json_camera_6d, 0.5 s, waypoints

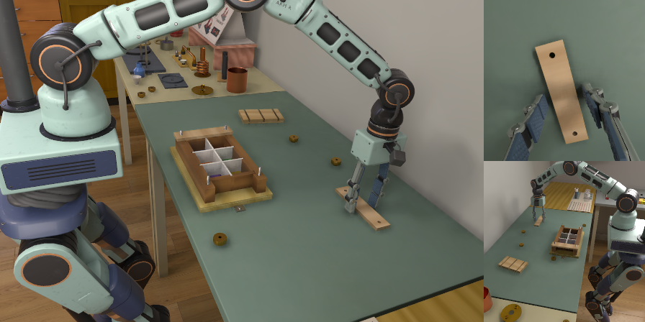R 286 95 932, -7 86 51, -92 15 -37, 56. Base. Camera 564, 6 -86 -51
{"arm": {"position": [0.286, 0.095, 0.932], "rotation": [0.391, 0.494, -0.777, -0.918, 0.149, -0.367], "gripper": 0.056}, "base": [0.000, 0.000, 0.000]}

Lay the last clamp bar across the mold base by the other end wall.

{"arm": {"position": [0.286, 0.095, 0.932], "rotation": [0.391, 0.494, -0.777, -0.918, 0.150, -0.367], "gripper": 0.008}, "base": [0.000, 0.000, 0.000]}
